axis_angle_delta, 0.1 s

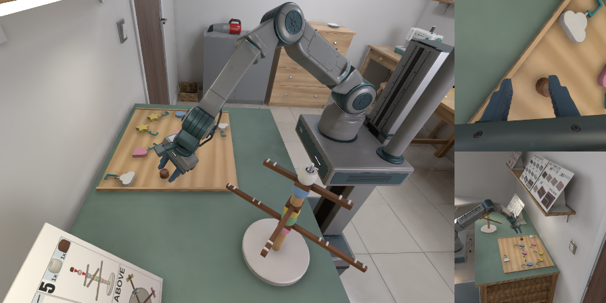R 701 209 77, 44 -9 -89, 65 -65 39, 43. Base. Camera 587 721 597, -10 -76 -64, -99 6 8

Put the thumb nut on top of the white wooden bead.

position: 0.5 0.4 -0.1; rotation: -0.37 0.28 0.89 23.1
base: 0.0 0.0 0.0
